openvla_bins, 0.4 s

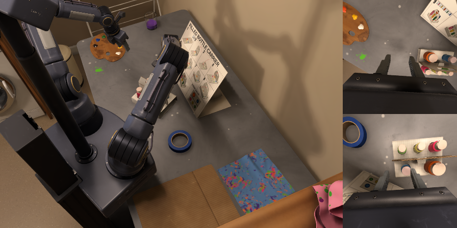R -24 -147 1484, -9 75 65, -79 -46 42, 52. L -242 -341 1541, 23 41 88, 78 46 -42, 46. Base. Camera 1250, -8 -60 -80

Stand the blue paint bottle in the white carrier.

173 146 77 128 128 128 121 128 128 128 128 128 128 106 128 128 128
